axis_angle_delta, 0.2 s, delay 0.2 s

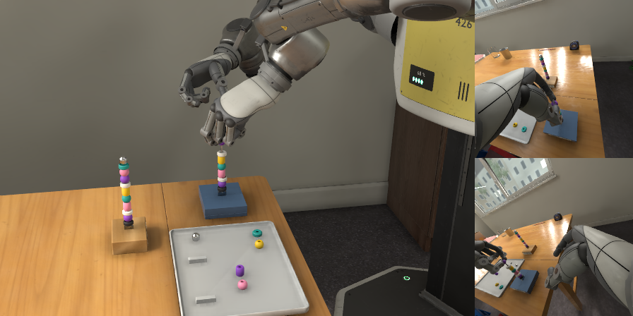R 471 -322 139, 33 78 -53, 92 -39 0, 15, tips 16 29 122, 18 73 123, 7 47 80, -11 44 71. L 547 -143 136, 5 -38 -92, -99 -14 0, 2, tips 18 -37 122, 19 -64 124, 7 -48 68, -11 -46 60. Base. Camera 1131 807 617, -50 -76 -42, -84 55 0

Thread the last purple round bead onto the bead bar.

right position: 0.0 0.0 0.0; gripper: 1.5; thumb: 0.0 0.0 0.0; index: 0.0 0.0 0.0; middle: 0.0 0.0 0.0; ring: 0.0 0.0 0.0
left position: -0.1 0.0 -0.9; gripper: 0.0; thumb: 0.1 -0.5 -0.2; index: 0.1 0.5 -0.3; middle: 0.0 0.0 0.0; ring: 0.0 0.1 0.1
base: 0.0 0.0 0.0
